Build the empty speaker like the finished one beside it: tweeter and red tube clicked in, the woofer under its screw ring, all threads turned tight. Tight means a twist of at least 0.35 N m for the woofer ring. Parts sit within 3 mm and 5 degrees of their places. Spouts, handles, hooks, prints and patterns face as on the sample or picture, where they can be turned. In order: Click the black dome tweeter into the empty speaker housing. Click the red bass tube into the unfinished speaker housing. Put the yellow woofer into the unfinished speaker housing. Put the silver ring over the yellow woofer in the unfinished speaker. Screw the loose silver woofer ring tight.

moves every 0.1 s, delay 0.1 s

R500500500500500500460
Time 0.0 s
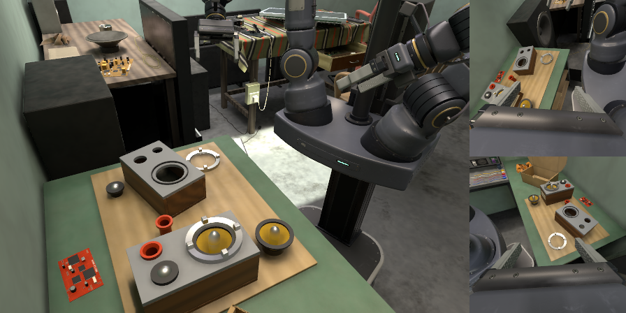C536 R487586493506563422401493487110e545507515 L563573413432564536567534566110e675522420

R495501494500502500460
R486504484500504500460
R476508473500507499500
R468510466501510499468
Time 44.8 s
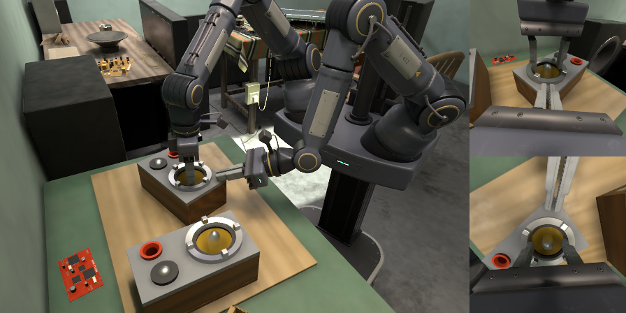C536 R471633409499600500526500403057e503531466 L489634409407535509510500600005e560538419

R501499500500448500500
R501499501500448500500
R501500501500448500500e486508510
R501500500500448500500
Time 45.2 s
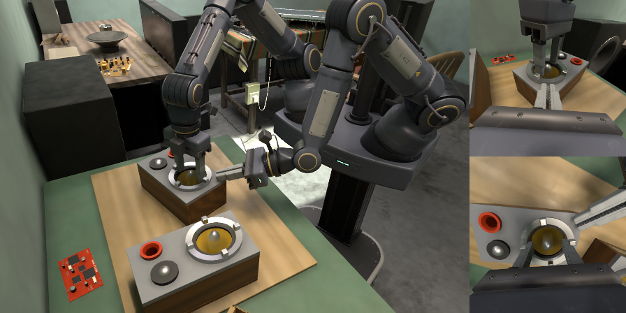C536 R471633409500600500587500451057e498533470 L489634409407535509510500600005e560538419

R500499500500448500500
R501499500500448500500
R501499500500447500500
R501500500500447500500
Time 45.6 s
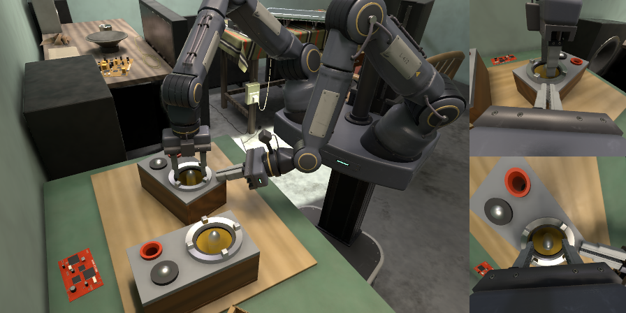C536 R471633409500600500596500526057e493536474 L489634409407535509510500600005e560538419

R501500500500450500500
R501499500500459500500
R501499501500470501513
R501499500499484501500
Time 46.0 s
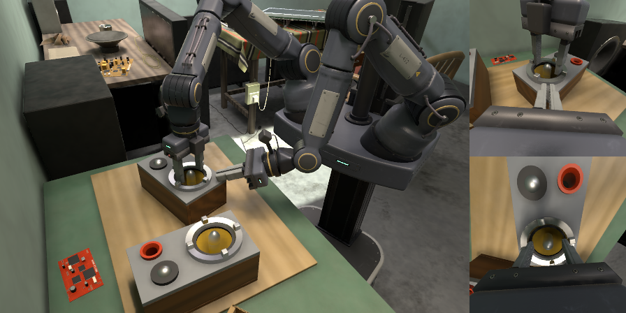C536 R471633409500600500559500581057e490539476 L489634409407535509510500600005e560538419

hold
R500499500500500500500
hold
R501500501
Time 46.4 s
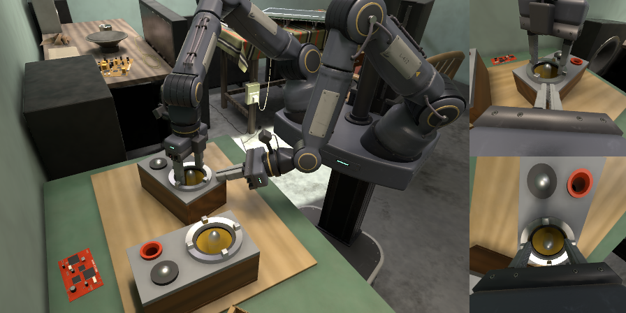C536 R471633409500600500551501586067e489539477 L489634409407535509510500600005e560538419

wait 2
R501500501501511500500
R501500501501523500500
R501500501500537500500
R501500501500548499500
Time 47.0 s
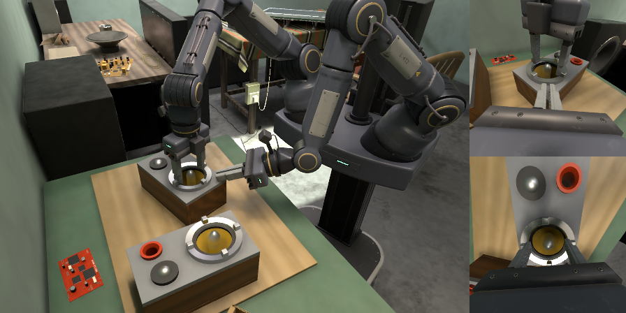C536 R471633409499600500570501572067e490538477 L489634409407535509510500600005e560538419

R501500501501554499500e507496493
R501500501501555499500
R501500501501553499500
R501500501501553499500
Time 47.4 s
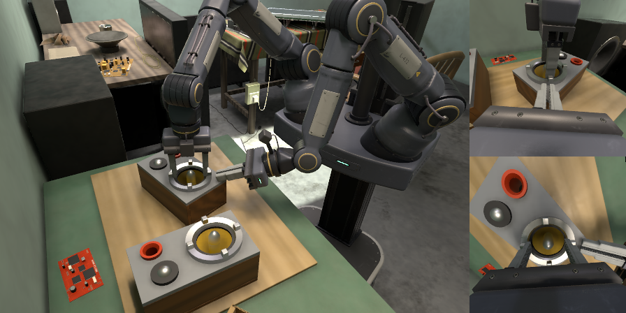C536 R471633409499600500600501500067e494536474 L489634409407535509510500600005e560538419

R501500501500553499500
R501500501500553499500
R502500501500553499500
R502500501500554499500
